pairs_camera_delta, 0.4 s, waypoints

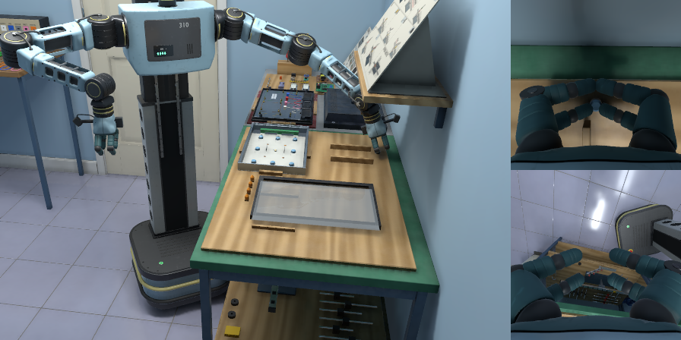R -460 -50 1486, -3 88 47, -13 -47 87, 28, tips 19 -22 109, 19 22 109, -19 23 109, -19 -23 109. L 473 -67 1748, 38 84 39, -13 46 -88, 0, tips 19 7 108, 19 -7 108, -19 -11 109, -19 12 109. Base. Camera 777, 2 -88 -47

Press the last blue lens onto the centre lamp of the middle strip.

R: position x=+0 y=+0 z=+0 rotation rx=-0.1 ry=+0.0 rz=+0.0 grip=+1 thumb thumb_x=+0 thumb_y=+0 thumb_z=+0 index index_x=+0 index_y=+0 index_z=+0 middle middle_x=+0 middle_y=+1 middle_z=+1 ring ring_x=+0 ring_y=+0 ring_z=+0 | L: position x=+0 y=-9 z=-5 grip=+1 thumb thumb_x=+0 thumb_y=+0 thumb_z=-1 index index_x=+0 index_y=+1 index_z=+0 middle middle_x=+0 middle_y=+2 middle_z=-1 ring ring_x=+0 ring_y=-3 ring_z=-1 | base forward=+0 left=+0 turn_left=+0.0
